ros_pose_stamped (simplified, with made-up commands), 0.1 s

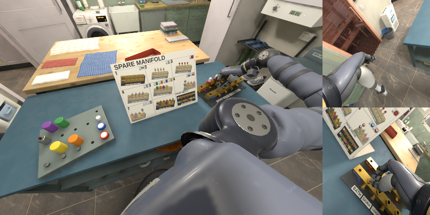R 197 -655 98, 0 0 -100, 100 6 0, 6, tips 15 36 125, 24 57 126, 6 57 125, -10 40 66, -21 39 59. L 297 558 239, 0 0 -100, -88 -48 0, 96, tips 15 12 123, 21 -106 124, 4 -106 125, -12 -107 122, -28 -104 102. Base. Head -45 52. Camera 102 -53 525, 43 -43 -79, -71 -70 0
right_pose: {position: {x: 0.1970, y: -0.6551, z: 0.0984}, orientation: {x: 0.687, y: 0.727, z: -0.002, w: 0.001}}
right_gripper: {position: 0.0063}
right_thumb: {thumb_x: 0.0151, thumb_y: 0.0356, thumb_z: 0.1248}
right_index: {index_x: 0.0239, index_y: 0.0569, index_z: 0.1259}
right_middle: {middle_x: 0.0060, middle_y: 0.0569, middle_z: 0.1254}
right_ring: {ring_x: -0.0098, ring_y: 0.0402, ring_z: 0.0662}
right_little: {little_x: -0.0211, little_y: 0.0391, little_z: 0.0592}
left_pose: {position: {x: 0.2969, y: 0.5578, z: 0.2391}, orientation: {x: -0.861, y: 0.508, z: 0.000, w: 0.002}}
left_gripper: {position: 0.0960}
left_thumb: {thumb_x: 0.0151, thumb_y: 0.0120, thumb_z: 0.1231}
left_index: {index_x: 0.0211, index_y: -0.1057, index_z: 0.1242}
left_middle: {middle_x: 0.0040, middle_y: -0.1062, middle_z: 0.1253}
left_ring: {ring_x: -0.0125, ring_y: -0.1069, ring_z: 0.1215}
left_little: {little_x: -0.0281, little_y: -0.1044, little_z: 0.1022}
base: {forward: 0.0000, left: 0.0000, turn_left: 0.000}
head: {pan: -0.791, tilt: 0.916}

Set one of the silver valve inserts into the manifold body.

right_pose: {position: {x: 0.1972, y: -0.6552, z: 0.0982}, orientation: {x: 0.687, y: 0.727, z: -0.001, w: 0.001}}
right_gripper: {position: 0.0000}
right_thumb: {thumb_x: 0.0151, thumb_y: 0.0416, thumb_z: 0.1248}
right_index: {index_x: 0.0239, index_y: 0.0499, index_z: 0.1259}
right_middle: {middle_x: 0.0060, middle_y: 0.0519, middle_z: 0.1254}
right_ring: {ring_x: -0.0099, ring_y: 0.0403, ring_z: 0.0664}
right_little: {little_x: -0.0207, little_y: 0.0392, little_z: 0.0593}
left_pose: {position: {x: 0.2970, y: 0.5577, z: 0.2390}, orientation: {x: -0.861, y: 0.508, z: 0.000, w: 0.002}}
